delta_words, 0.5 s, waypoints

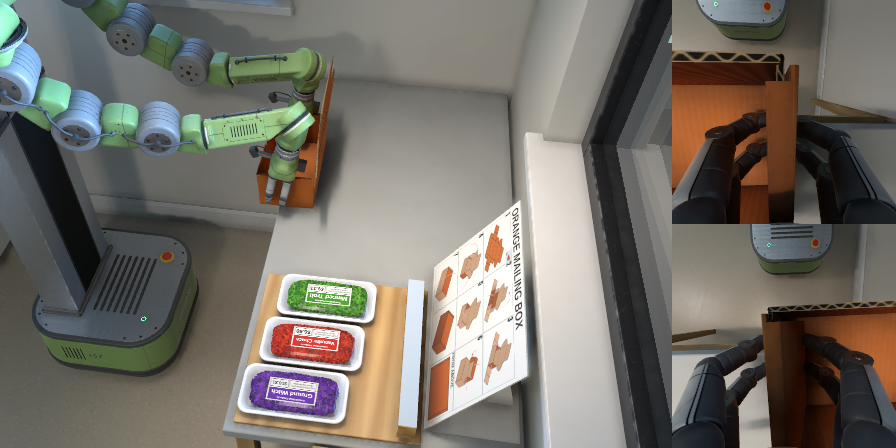R -135 1286 1238, -21 98 3, 14 0 99, 36, tips 18 -25 146, 18 28 147, -18 31 147, -18 -24 147. L -96 1306 1486, -15 99 6, 13 -4 99, 3, tips 18 4 144, 18 -15 144, -18 -14 143, -18 5 145. Base. Camera 2104, 1 75 66, 100 -1 0

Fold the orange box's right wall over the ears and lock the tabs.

R right 1 down 1 tipaway 0 close 7t500508500i500500499m500499500r500509500 L left 5 down 13 away 1 tipleft 3 close 3t500479487i500531483m500528485r500469478 B500500500
